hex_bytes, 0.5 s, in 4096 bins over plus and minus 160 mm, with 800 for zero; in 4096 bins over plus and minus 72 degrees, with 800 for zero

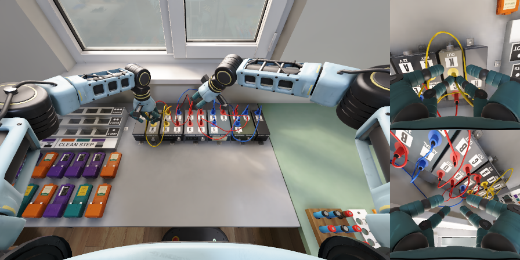R 24 435 476, -34 87 37, -74 -1 -67, 33, tips 19 -24 109, 19 25 109, -19 17 131, -19 -17 131. L -209 523 440, -5 99 -9, -99 -4 13, 32, tips 19 24 109, 19 -24 109, -19 -8 132, -19 9 131. Base. Head 0 53. Camera 635, 0 80 60, 100 0 0

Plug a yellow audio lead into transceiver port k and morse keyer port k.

800800800800800800B748008008008008008008008008008008008007C37E5801800800800B69800800800800800800800800800800800800800800800800800
